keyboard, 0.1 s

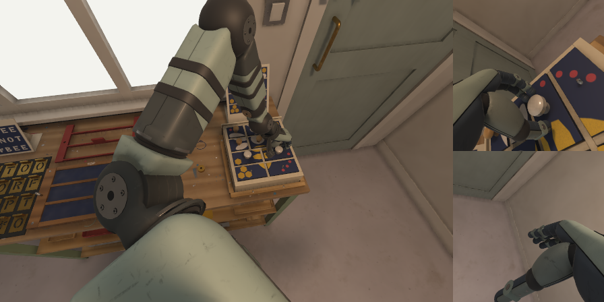R 518 356 -71, 0 100 0, 73 0 69, 81, tips 13 -10 103, 18 89 104, 3 90 105, -11 90 102. L 193 612 386, -1 100 0, -94 -1 -33, 40, tips 12 -13 104, 20 -66 105, 5 -66 105, -8 -34 55. Base. Head 47 58. Camera 715, 0 85 52, 100 0 0

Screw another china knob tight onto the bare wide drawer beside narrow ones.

L> q10
